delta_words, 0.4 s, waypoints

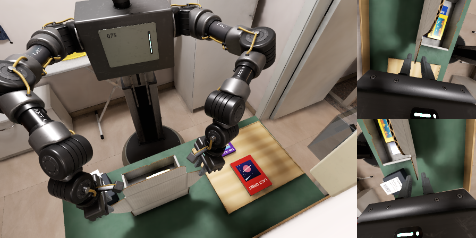R -233 679 185, 13 99 5, 38 0 -93, 25. L 66 683 307, -24 97 -10, -38 0 93, 24. Base. Camera 1755, -1 79 61, 100 2 0

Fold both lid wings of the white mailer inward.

R right 1 down 24 away 4 cw 4 close 14 L left 7 down 25 near 1 ccw 4 close 12 B500500500
